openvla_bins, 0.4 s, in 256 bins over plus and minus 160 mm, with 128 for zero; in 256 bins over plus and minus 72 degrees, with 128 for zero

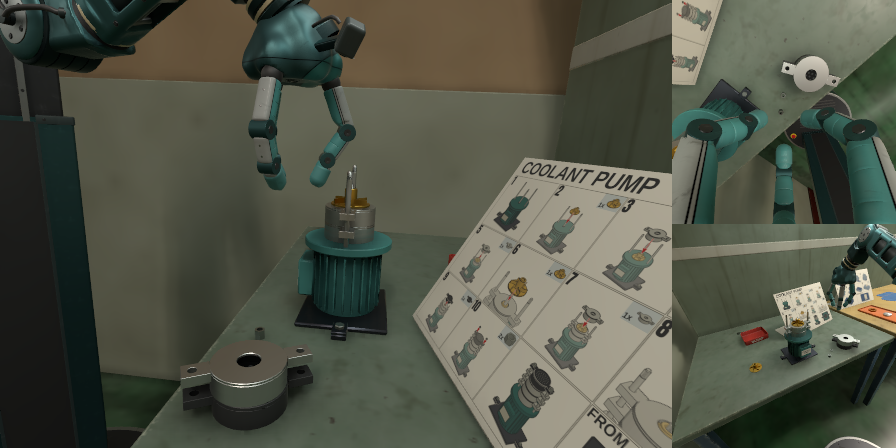R -48 -55 410, -4 97 23, -99 -1 -14, 40, tips 0 -28 153, 25 14 153, -24 14 153. Base. Camera 287, 5 -97 -23

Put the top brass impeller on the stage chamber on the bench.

159 97 197 130 88 118 53 128 132 127 125 126 127 132 126 127 128 128 128
